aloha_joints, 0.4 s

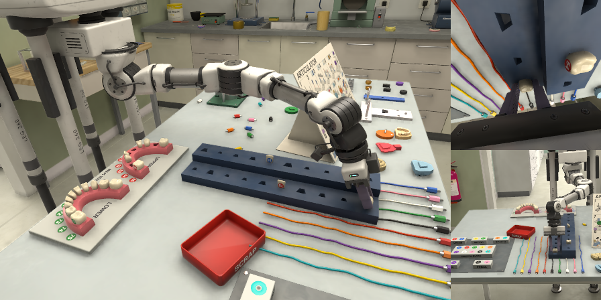R joints -16 93 93 53 -79 -71 -38, 993 -126 44, 40 0 -92, 2 100 1, 27. Torso joints 616. Base. Camera 904 -759 531, -34 79 -52, 93 37 -5
[-0.272, 1.618, 1.622, 0.921, -1.382, -1.235, -0.668, 0.25, 0.616, 0.000, 0.000, 0.000]

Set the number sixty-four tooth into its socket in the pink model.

[-0.273, 1.634, 1.615, 0.921, -1.393, -1.249, -0.664, 0.00, 0.616, 0.000, 0.000, 0.000]
